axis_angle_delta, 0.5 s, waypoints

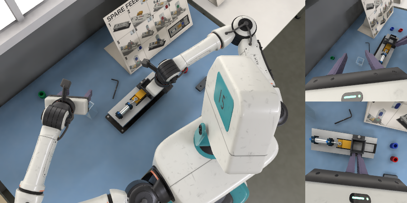R 396 -38 80, 17 5 -98, 25 -97 0, 8. L 491 241 218, 52 -37 -77, -58 -82 0, 72. Base. Camera 0 277 1197, 30 -24 -92, -53 -85 4

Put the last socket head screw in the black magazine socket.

right position: 0.0 0.0 -0.7; gripper: 0.0
left position: 0.0 0.0 0.0
base: 0.0 0.0 0.0
